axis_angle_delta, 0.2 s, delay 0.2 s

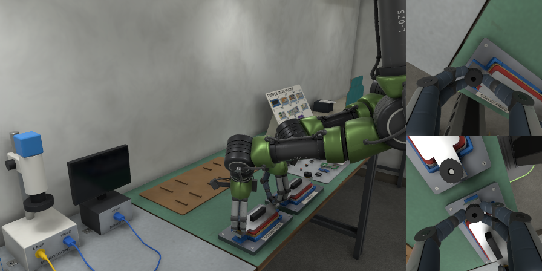R 337 51 65, -4 2 -100, -94 33 5, 19, tips 0 -20 145, 12 17 146, -12 17 146. L 333 245 66, -2 5 -100, 50 -86 -6, 21, tips 0 20 145, 12 -18 147, -12 -17 146. Base. Camera -114 898 569, 63 -71 -30, -75 -66 -1

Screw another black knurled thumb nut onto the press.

right position: 0.1 -0.1 -0.2; rotation: -0.01 0.00 -1.00 60.4; gripper: 0.5; thumb: 0.0 0.9 -0.3; index: 0.0 -0.8 -0.3; middle: 0.0 -0.8 -0.3
left position: -0.2 0.0 -0.1; rotation: 0.03 0.01 -1.00 60.4; gripper: 0.6; thumb: 0.0 -1.1 -0.4; index: 0.0 0.9 -0.3; middle: 0.0 0.4 -0.2
base: 0.0 0.0 0.0
